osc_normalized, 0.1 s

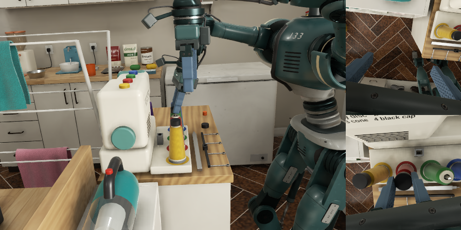R 506 33 175, 31 1 -95, 4 -100 0, 30. L 501 306 328, 0 0 -100, -26 -96 0, 110. Base. Camera 618 960 480, -10 -94 -33, -99 13 -5

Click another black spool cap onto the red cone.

[0.000, 0.001, -0.043, 0.000, 0.000, 0.000, 1.00, 0.000, 0.000, 0.000, 0.000, 0.000, 0.000, -1.00, 0.000, 0.000, 0.000]
